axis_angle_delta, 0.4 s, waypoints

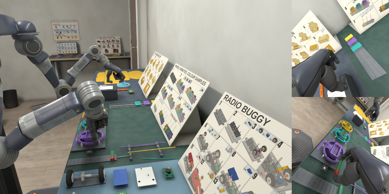R 406 -211 67, 0 -1 -100, 0 100 -1, 29, tips 15 16 124, 15 77 125, 6 45 62, -10 42 56, -22 42 51. L 506 332 123, 0 0 -100, -100 1 0, 24, tips 16 -20 106, 16 -74 107, 6 -44 74, -10 -40 66, -22 -39 60. Base. Camera 492 -911 473, 15 93 -34, 99 -17 -2

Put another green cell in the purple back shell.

right position: -3.4 6.8 -0.1; rotation: 0.51 0.52 -0.68 0.7; gripper: 1.4; thumb: 0.1 1.5 -0.2; index: 0.2 -1.5 -0.2; middle: 0.0 0.0 0.0; ring: 0.0 0.0 0.0; little: 0.1 -0.1 0.1
left position: 0.0 0.0 0.0; rotation: -0.99 0.15 0.02 0.1; thumb: 0.0 0.0 0.0; index: 0.0 0.0 0.0; middle: 0.0 0.0 0.0; ring: 0.0 0.0 -0.1; little: 0.0 0.0 0.0
base: 0.0 0.0 0.0
